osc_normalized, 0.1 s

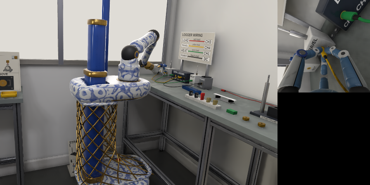R 604 402 891, 94 0 -35, -35 0 -94, 8, tips 0 -12 145, 8 6 145, -11 8 145. Base. Camera -558 -1350 1190, 45 86 -23, 89 -44 7

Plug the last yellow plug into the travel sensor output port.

[-0.024, 0.000, 0.000, 0.000, 0.000, 0.000, 0.89, 0.000, 0.000, 0.000, 0.000, 0.000, 0.000, 0.000, 0.000, 0.000, 0.000, 0.000, 0.000]
